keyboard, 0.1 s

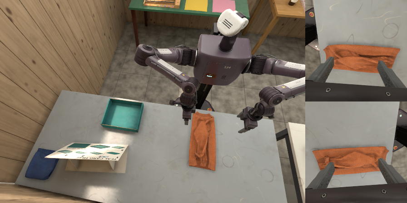R 186 958 411, 13 99 -3, 17 1 99, 90. L 496 958 356, -13 99 1, -17 -1 -99, 90. Base. Camera 1231, -2 88 47, 100 3 0

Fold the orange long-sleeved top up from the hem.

R> d10 f7 w12 x5 L> a6 f8 w14 x5
